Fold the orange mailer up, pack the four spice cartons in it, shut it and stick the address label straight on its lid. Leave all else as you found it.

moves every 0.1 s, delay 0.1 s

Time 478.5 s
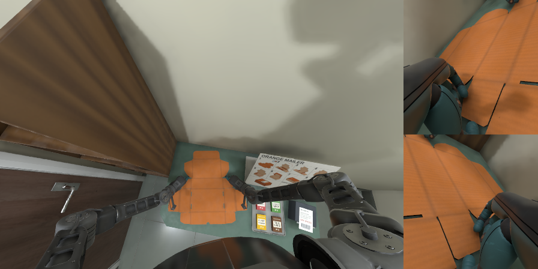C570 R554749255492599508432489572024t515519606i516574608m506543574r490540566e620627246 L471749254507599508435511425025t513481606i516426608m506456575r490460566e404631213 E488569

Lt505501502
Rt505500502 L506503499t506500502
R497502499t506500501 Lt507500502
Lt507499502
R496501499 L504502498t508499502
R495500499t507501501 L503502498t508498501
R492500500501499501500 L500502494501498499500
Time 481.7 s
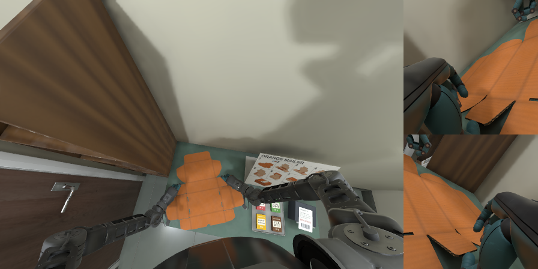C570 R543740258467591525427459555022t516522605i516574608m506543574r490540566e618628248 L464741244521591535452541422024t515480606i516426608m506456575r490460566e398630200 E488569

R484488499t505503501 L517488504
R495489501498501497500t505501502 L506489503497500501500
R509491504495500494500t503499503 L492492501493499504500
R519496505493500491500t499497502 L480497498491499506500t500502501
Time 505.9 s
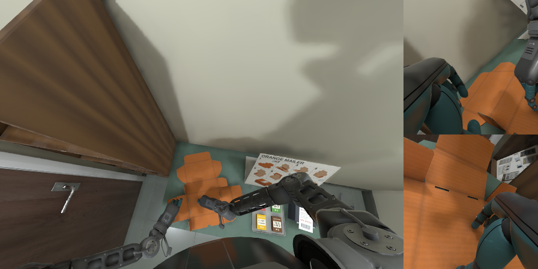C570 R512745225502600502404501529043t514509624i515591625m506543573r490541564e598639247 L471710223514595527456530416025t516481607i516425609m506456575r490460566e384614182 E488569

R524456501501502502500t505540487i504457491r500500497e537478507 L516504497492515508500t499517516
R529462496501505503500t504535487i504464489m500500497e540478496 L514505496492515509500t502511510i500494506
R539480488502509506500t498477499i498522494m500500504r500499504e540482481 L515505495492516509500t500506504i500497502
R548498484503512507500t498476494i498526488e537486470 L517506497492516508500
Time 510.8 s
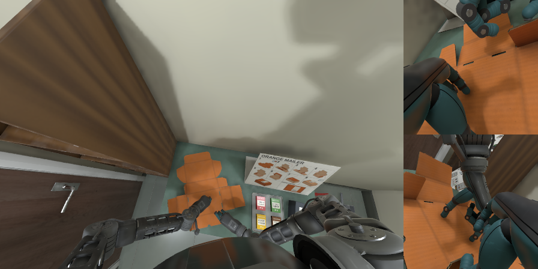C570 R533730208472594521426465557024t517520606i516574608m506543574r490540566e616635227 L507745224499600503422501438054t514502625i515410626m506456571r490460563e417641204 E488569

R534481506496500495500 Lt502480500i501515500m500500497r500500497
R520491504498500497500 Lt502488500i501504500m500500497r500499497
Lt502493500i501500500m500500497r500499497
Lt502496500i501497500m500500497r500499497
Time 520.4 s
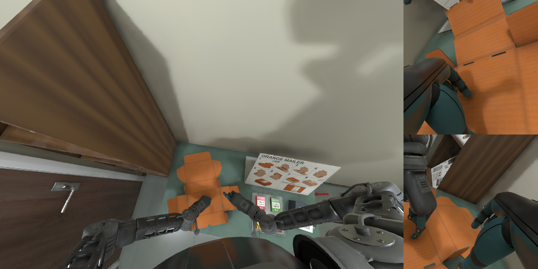C570 R545710232479596520423472557053t515498625i515589626m506543574r490540566e637612238 L507745224499600503422501438045t513496624i515416626m506456573r490459564e417641204 E488569

R499504476501490495500i500489500
R499504476501490495500t500503498i500489500
R498503476502491494500t500509500i500489500
R498503476501491494500t500511500i500494500
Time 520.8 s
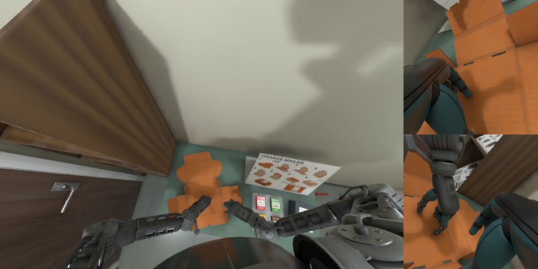C570 R544712222484597519414477545039t515506624i515576626m506543574r490540566e636613237 L507745224499600503422501438045t513496624i515416626m506456573r490459564e417641204 E488569

R498503476501491495500t500511500i500495500
R498503477501491495500t500510500
R498504476501491495500t500506500e494508499
R499504476501490495500t500510498i501488497m500500499r500500499
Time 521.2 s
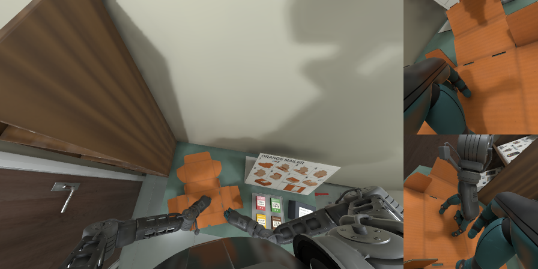C570 R543713212489598519407483532022t515519625i515570626m506543574r490540566e635616235 L507745224499600503422501438045t513496624i515416626m506456573r490459564e417641204 E488569

R499503476501490495500t500504500i500499500m500501500r500500501
R498504476501491495500t501510498i501492498m500500499r500500499
R499506480501491494500t500500501i499506501m500500501r500500501
R500508484501491495500
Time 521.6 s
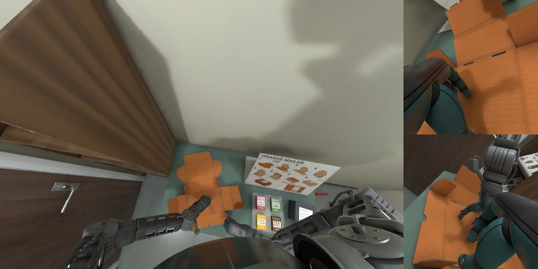C570 R543715201493598520402490519010t516528623i516563624m506544573r490540565e632620234 L507745224499600503422501438045t513496624i515416626m506456573r490459564e417641204 E488569

R503516492501494497500t499496501i499506501
R505522498
R504516502
R501506501
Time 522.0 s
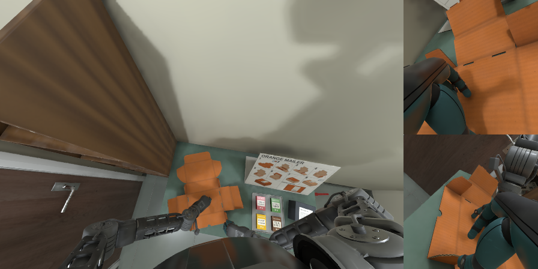C570 R544722199496598521401493511017t515524625i515569625m506544574r490540566e630623233 L507745224499600503422501438045t513496624i515416626m506456573r490459564e417641204 E488569

hold
hold
R501510503
R500521506e490509503
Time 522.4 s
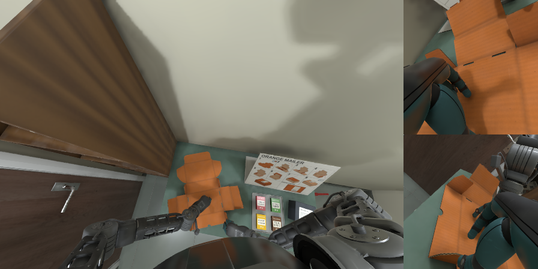C570 R544723199496598520401493511017t515524625i515569625m506544574r490540566e629624232 L507745224499600503422501438045t513496624i515416626m506456573r490459564e417641204 E488569

R500527507e487512504
R500525507
R501515504
hold
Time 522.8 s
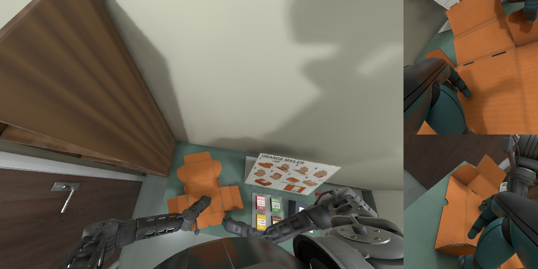C570 R544733202496598521401493511017t515524625i515569625m506544574r490540566e625628233 L507745224499600503422501438045t513496624i515416626m506456573r490459564e417641204 E488569

hold
Rt500506500i500495500
hold
Rt500506500i500495500
Rt500505500i500495500
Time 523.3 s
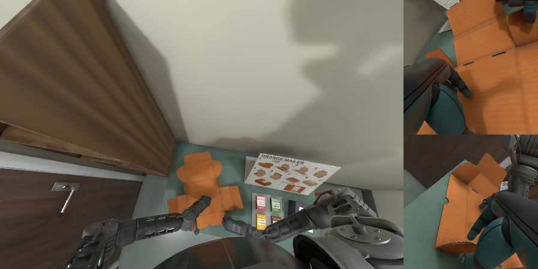C570 R544734202496598521401493512011t515529625i515566625m506543574r490540566e624628233 L507745224499600503422501438045t513496624i515416626m506456573r490459564e417641204 E488569

Rt500505500i500495500
Rt500505500i501495500
Rt500505500i501494500
Rt500505500i501495500
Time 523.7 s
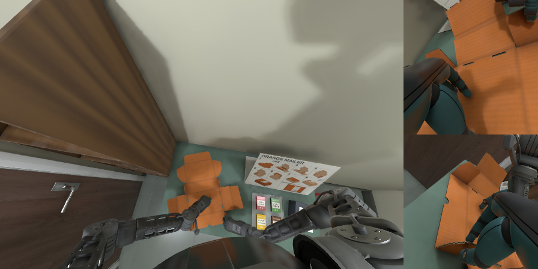C570 R544734202496598521401493512002t515535625i516560626m506543574r490540566e624628233 L507745224499600503422501438045t513496624i515416626m506456573r490459564e417641204 E488569

Rt500505500i501494500
Rt500505500i501494500
Rt501507497i501493497m500500499r500500499
Rt502518492i503483491m500500497r500500497
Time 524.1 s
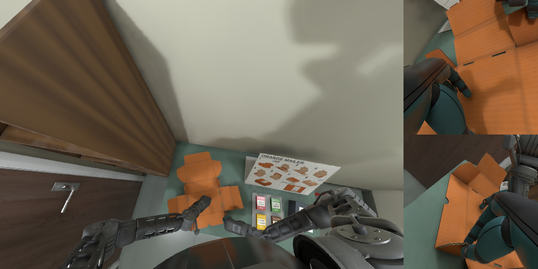C570 R544733202496598521401493512000t515539625i517555626m506543574r490540566e624628233 L507745224499600503422501438045t513496624i515416626m506456573r490459564e417641204 E488569

Rt504528486i505474485
R500500499t504529485i504472484m500500497r500500497
Rt504527486m500500497r500500497
Rm500500497r500500497
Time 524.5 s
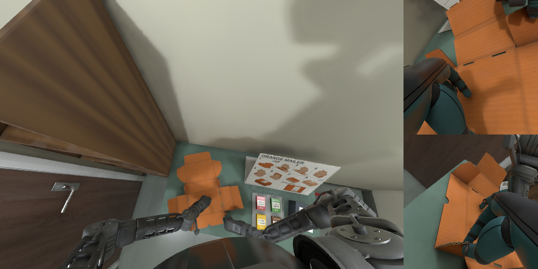C570 R544734202496598521401493512000t514542624i517553625m506544571r490540563e624628233 L507745224499600503422501438045t513496624i515416626m506456573r490459564e417641204 E488569

Rm500500497r500500497
Rm500500497r500500497
hold
Rm500500497r500501498
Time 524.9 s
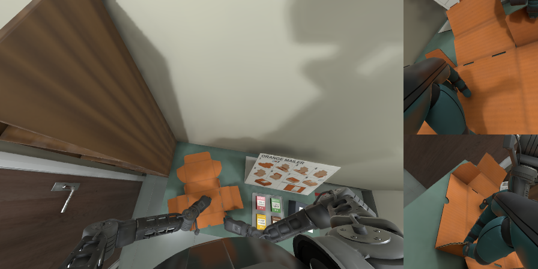C570 R544734202496598521401493511000t514542623i517553625m506544567r490540559e624628233 L507745224499600503422501438045t513496624i515416626m506456573r490459564e417641204 E488569

hold
hold
R502500498t506527486m500501498r500501499
hold
hold
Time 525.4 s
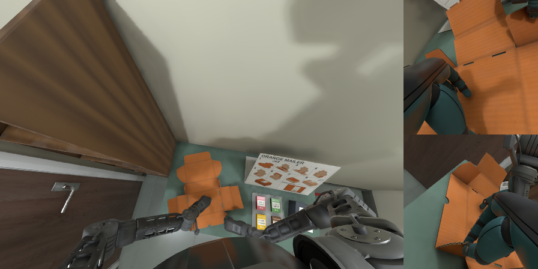C570 R544734202496598521401493512000t514542623i517553625m506544563r490542557e624628233 L507745224499600503422501438045t514496624i515416626m506456573r490459564e417641204 E488569

R501499499r500501499
hold
R500497503499500499500
R498492510498500499500
R496490517497500499500
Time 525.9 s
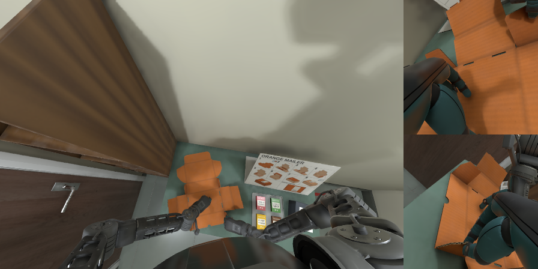C570 R544733203496598520401494512000t514542623i517553625m506545563r490543556e624628234 L507745224499600503422501438045t513495624i515416626m506456573r490459564e417641204 E488569

R495491521
R494493523498500500500
R494495524498500500500
R494498525498501500500
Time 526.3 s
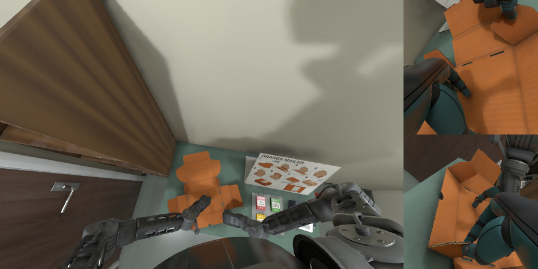C570 R542731210497599515401495511000t515541624i518552625m506545563r490543556e626625238 L507745225498600503422501438045t514494624i514413626m506456573r490459564e417641204 E488569

R493502525498501500500t507528486i505474486
R494506524498500500500
R495511525498500499500e493501514
R497515523e491504512
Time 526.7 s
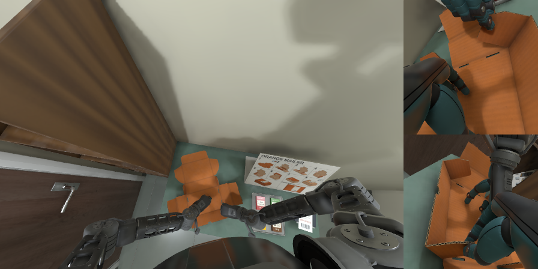C570 R540731219497599510401496512000t513541623i517552624m506545563r490543556e626624242 L507745225498600503422500438047t512494624i513409625m506456573r490459564e418641205 E488569

R498519520499500499500
R500518513
R501512505499500499500t511528486
R502507498
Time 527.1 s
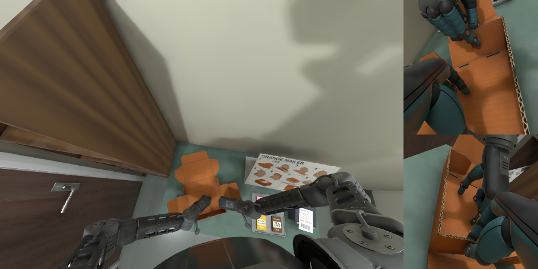C570 R538736226498600509401497512000t511542623i517552624m506545563r490543556e623625246 L507745225498600503422500438047t513494624i514409625m506456573r490459564e418641204 E488569

hold
Rt512528486i505475487
hold
Rt507515494i502487494
Rt499500500i499500500
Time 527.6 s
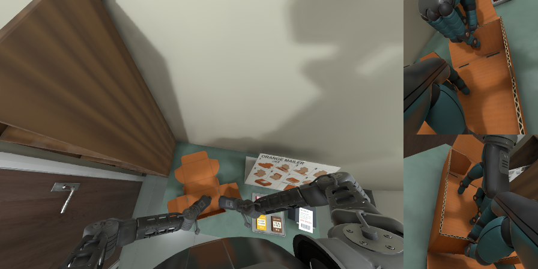C570 R538736227498600508401497512000t511542623i517552625m506545563r490543556e622625246 L507745225498600503422500438047t513495624i514409625m506456573r490459564e418641204 E488569

Rt500498500i500502500
Rt501496500i500503500
Rt502489500i499511500m500500502r500499502
Rt503483500i498517500m500497504r500499505
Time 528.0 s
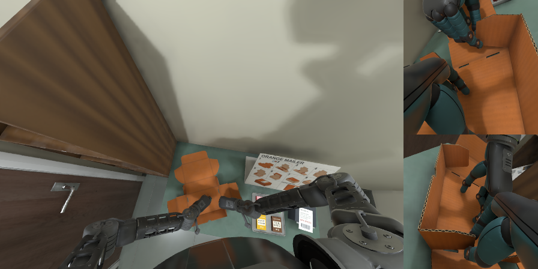C570 R539737226499600508401498512000t511538623i517555625m506545563r490543556e622625246 L507745225498600503422500438047t513494624i514409625m506456573r490459564e417641205 E488569

Rt503488501i499513501m500499507r500499505
Ri499505501m500500504r500499506
Rm500500502r500499505
Ri500499500m500500502r500499504
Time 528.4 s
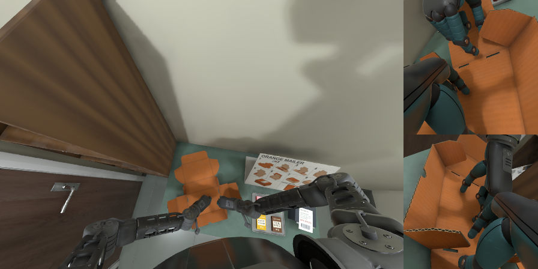C570 R538737226499600508401498512017t514524624i515570626m506543569r490541563e622625246 L507745225498600503422500438047t513494624i514409625m506456573r490459564e417641205 E488569

Rt501500500
Rm500500502
R499494504m500500502
R497485512m500500502
R497480521497502500500m500500502
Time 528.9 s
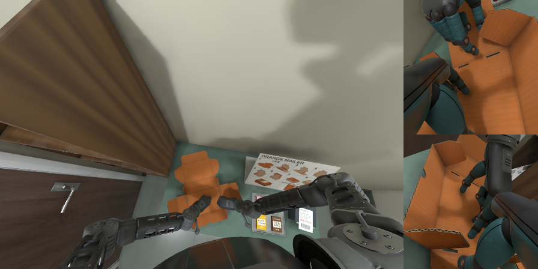C570 R538736227499600509401498512017t515524624i515569626m506543571r490540566e622625246 L507745225498600503422500438047t512494624i514409625m506456573r490459564e418641205 E488569

R496483526492505499500m500501502
R496488529488508497500
R495490530486509497500
R496492531485510497500e487483537
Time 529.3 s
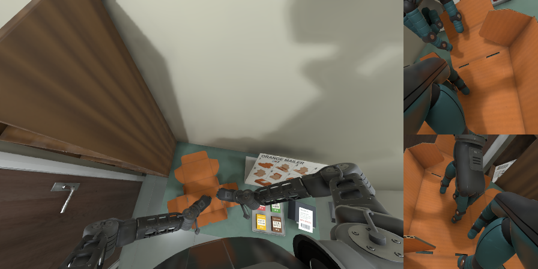C570 R537729237501600499402501519017t515524624i515569626m507543574r490540566e623619255 L507745225498600503422500438047t513494624i514409625m506456573r490459564e417641205 E488569

R496493531484510496500e483481539
R497494524487508497500e485484530
R499497511
R500500500498501499500
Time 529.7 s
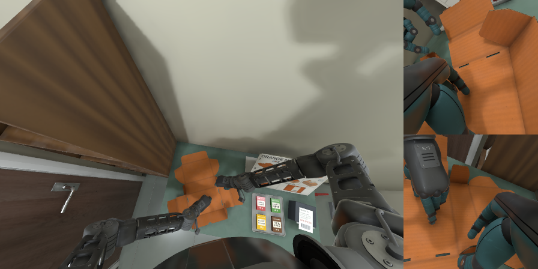C570 R535726249504597478405511531017t515524624i515569626m507544574r490540566e617612269 L507745225498600503422500438047t513494624i514409625m506456573r490459564e418641204 E488569

hold
hold
R497505506500498500500
R493509513500496500500
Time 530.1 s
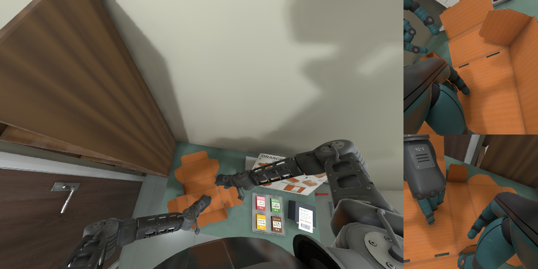C570 R535726249505597476406512531017t515524624i515569626m507544574r490540566e616611270 L507745225498600503422500438047t513494624i514409625m506456573r490459564e418641205 E488569

R491511518500495500500
R493512516500496500500
R495515512500497500500
R497517508
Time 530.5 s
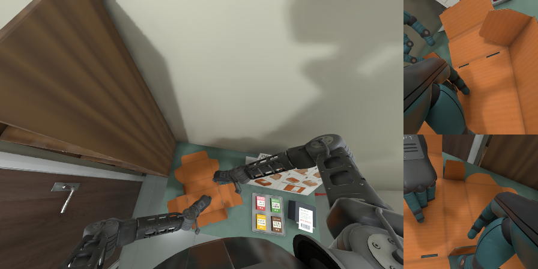C570 R532730256506597477404512526017t515524624i515569626m507544574r490540566e609612275 L507745225498600503422500438047t513494624i514409625m506456573r490459564e418641205 E488569

R499512504
hold
hold
R500500498t500504500i500494500
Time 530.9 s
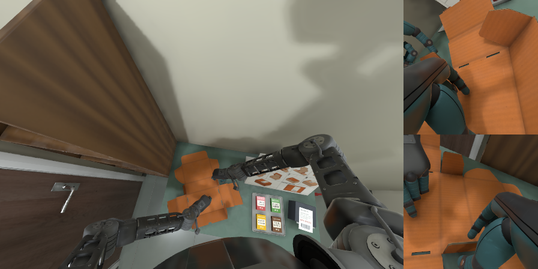C570 R531735259506597477404512524017t515524624i515569626m507544574r490540566e606614276 L507745225498600503422500438047t513494624i514409625m506456573r490459564e418641205 E488569

hold
Rt500504500i500494500
Rt500504500i501494500
Rt500504500i501494500
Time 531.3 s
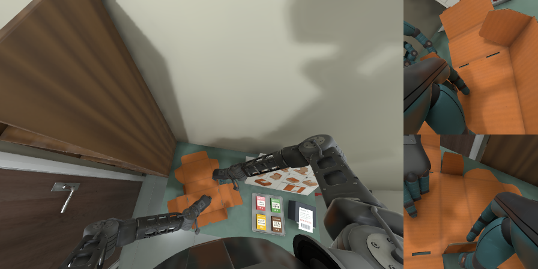C570 R531735258506597477404512524010t515528624i515563626m507544574r490540566e606614276 L507745225498600503422500438047t513494624i514409625m506456573r490459564e418641205 E488569

Rt500504500i501493500
Rt500504500i501494500
Rt500504500i501493499
Rt499504500i500495499
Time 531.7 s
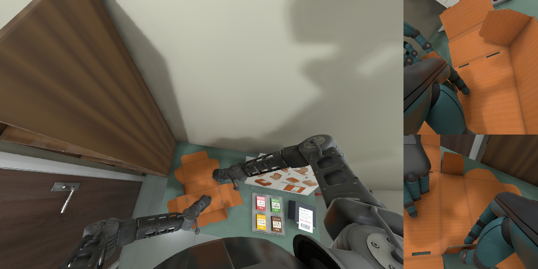C570 R531735258506597477404512524001t515533624i517555626m507544574r490540566e606614276 L507745225498600503422500438047t513494624i514409625m506456573r490459564e418641205 E488569

Rt500504500
Rt501505498i501494498
Rt502516494i503483493m500500497r500500498
Rt503526488i505473485r500500497
Rt504528487i505472484m500500497r500500497
Ri504472484m500500497r500500497
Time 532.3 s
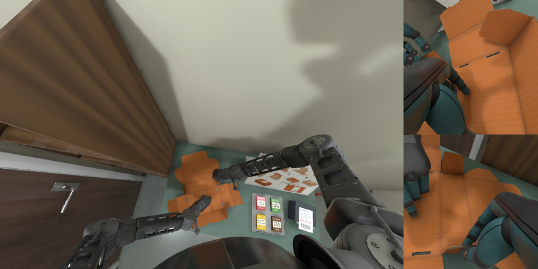C570 R531735258506597477404512524000t515537623i518550625m507544572r490540564e606614276 L507745225498600503422500438047t513494624i514409625m506456573r490459564e418641205 E488569

Ri505473485m500500497r500500497
Rt506528487m500500497r500500497
Rm500500497r500500497
hold
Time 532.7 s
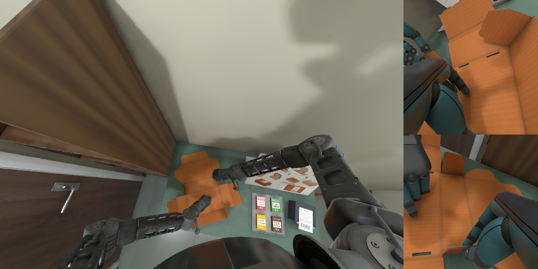C570 R531735258506597477404512524000t514538623i517549625m507544568r490540560e606614275 L507745225498600503422500438047t513494624i514409625m506456573r490459564e418641205 E488569

R501500499501500500500m500500497r500501498
R501498495507498502500
R502496490514496504500
R503495487518495504500t507528487m500501498r500501499
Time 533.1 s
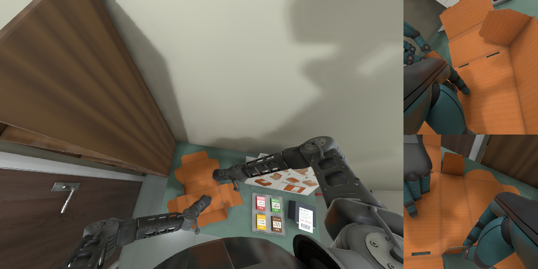C570 R531735258505598481403510524000t513538623i517549625m507544565r490541557e608615273 L507745225498600503422500438047t513494624i514409625m506456573r490459564e418641205 E488569

R503496486518494504500
R503496485518494504500e520511464
R503497485519494503500
R503498484519495503500
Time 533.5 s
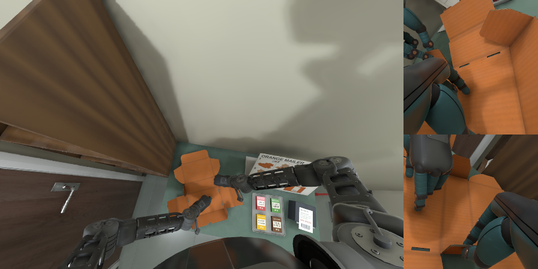C570 R532733254500600507401499517000t514538623i517550625m507545563r490542556e619621257 L507745225498600502422500438047t513494624i515409625m506456573r490459564e418641205 E488569

R502498484519495503500
R502500484519495502500
R502501483518495501500e501508479
R503503479515493500500
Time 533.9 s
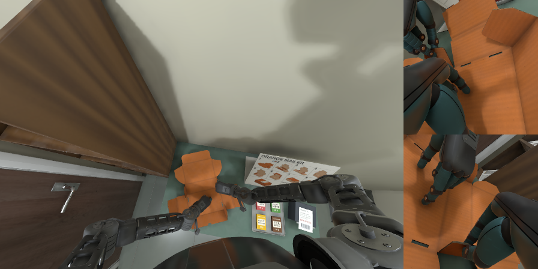C570 R533733250494594534401491508000t514538623i517550625m507545563r490542556e623625244 L508745224498600502422500438048t513495624i515408625m506456573r490459564e418641205 E488569

R504506477511492498500
R504509477503491495500
R504512479493490492500
R504513484487491490500t507525488i506472484r499501499
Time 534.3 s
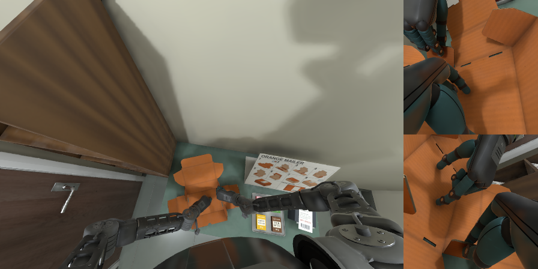C570 R534733244492588548400493495000t514539623i517550625m507545563r490542556e623627240 L508745224498600502422500438048t513495624i515409625m506456573r490459564e418641204 E488569

R503514489484493491500
R502515492482494492500
R502515495482496493500
R501511498489498496500
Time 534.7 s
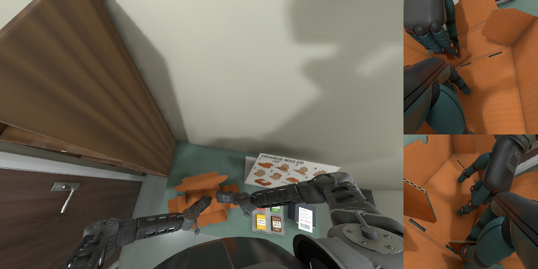C570 R535737238499596528401504484000t516538623i517549625m507545563r489543555e620626248 L508745224498600502422500438048t513495624i515409625m506456573r490459564e418641205 E488569

Rt504527487i506474485
R501504500498500499500
R501503501499500499500
hold
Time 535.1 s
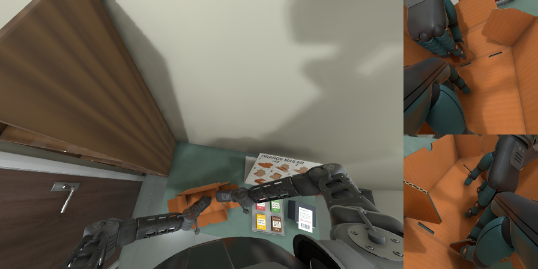C570 R535739237502598518402505482000t517537623i517549625m507545563r489543555e617625254 L508745224498600502422500438048t513495624i515409625m506456573r490459564e418641205 E488569

hold
L492492499500498501500
L490473499500497501500
L492457497501497499500t500503500i500499500m500500502r500501502e473486500
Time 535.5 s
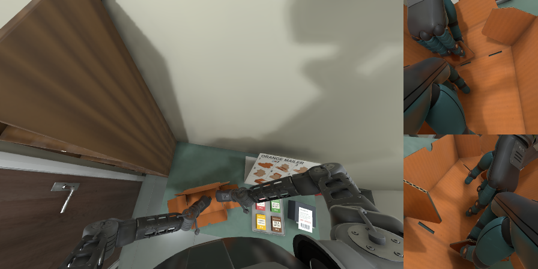C570 R536739237502598518402506482000t517537623i517549625m507545563r489543555e617625254 L506744224497600502422499437050t514497624i515408625m506456573r490459564e416641204 E488569

L492455493501497499500t500502500e473485499
L489459484m500500501
L486463477
L485465472
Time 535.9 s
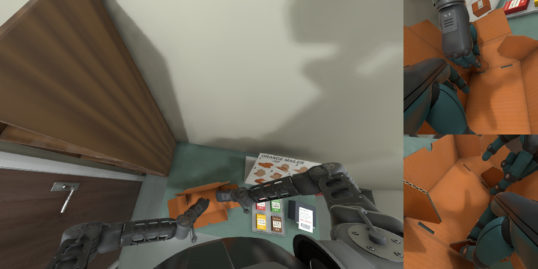C570 R536739237502598518402506482000t517537623i517549625m507545563r489543555e617625254 L503726221498600503425501434053t515500624i515407625m506456575r490460566e405634203 E488569

Rt503528487 L486468473
L491480483
hold
R501504501 L500500500
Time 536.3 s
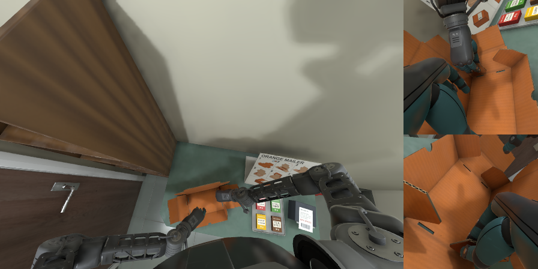C570 R535739237502598518402505482000t516537623i517549625m507545563r489543555e617625254 L497713211498600503425501434053t515500624i515407625m506456574r490460566e396629196 E488569

hold
hold
hold
L499500501
hold
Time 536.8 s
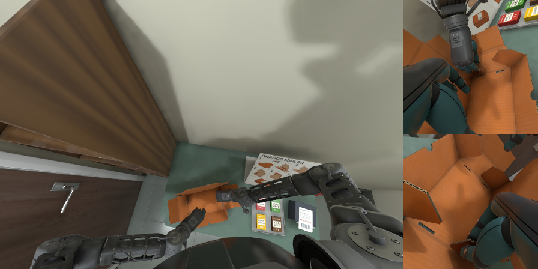C570 R536739237502598518402506482000t516537623i517549625m507545563r489543555e617625254 L497713211498600503425500434053t515500624i515407625m506456574r490460566e396628196 E488569

L499500501
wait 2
Li500499500
Lt500503500i500496500
Lt500507500i500492499
Lt500510499i500490498
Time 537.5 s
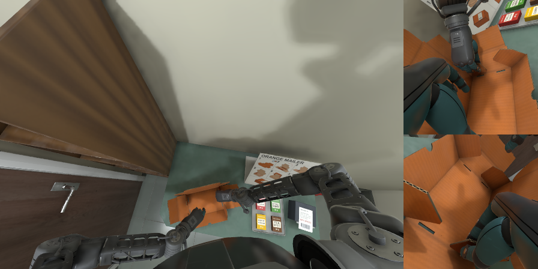C570 R536739237502598518402506482000t516537623i517549625m507545563r489543555e617625254 L497713211498600503425500434057t515502624i515404625m506456574r490460566e396628196 E488569

Lt500509499
Li500496499
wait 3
Rt502528487
hold
hold
L497501497501502501500t500490501i500517502
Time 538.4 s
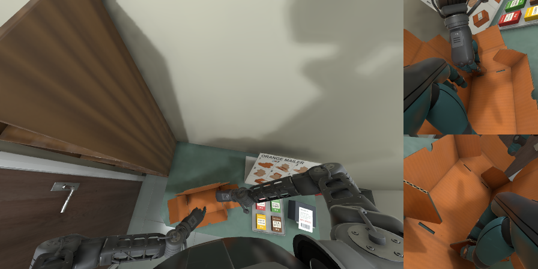C570 R536739237502598518402506482000t516538623i517549625m507545563r489543555e617625254 L497713211498600503425500434072t515512623i515394623m506456574r490460566e396628196 E488569

L494501493502503501500t500489501i500518502e496496500
L493501491502504500500t500486501i500515501
L493500491502504500500t500488500i500512500
L493501491503503501500t500487500i500511500
